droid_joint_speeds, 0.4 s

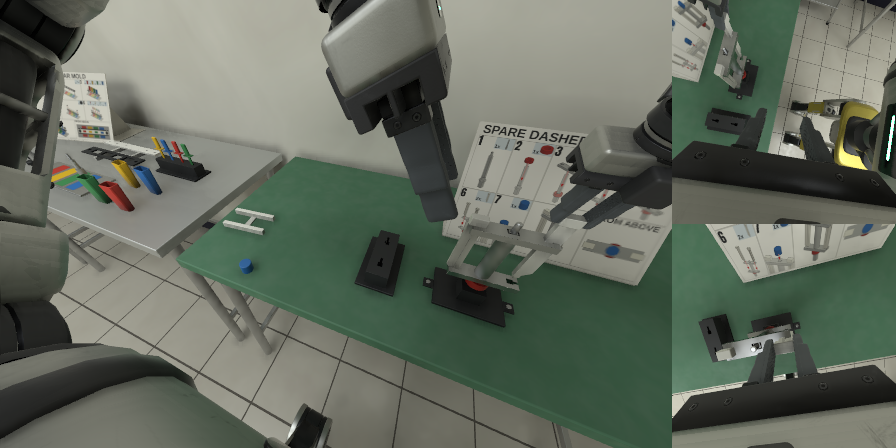R joints 131 41 -120 105 -74 73 55, 472 -180 249, 27 1 -96, 3 -100 0, 25. L joints 124 40 -83 119 -50 71 -4, 294 17 355, 2 -50 -86, -100 -3 0, 48. Torso joints 378. Base. Head 24 43. Camera 116 33 456, 67 29 -68, 40 -92 0

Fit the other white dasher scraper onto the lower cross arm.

[-0.08, 0.02, -0.05, 0.07, -0.11, -0.10, 0.07, 0.86, 0.00, 0.00, 0.00, 0.00, 0.00, 0.00, 0.00, 0.57, 0.000, 0.000, 0.000, 0.000, 0.00, 0.00]
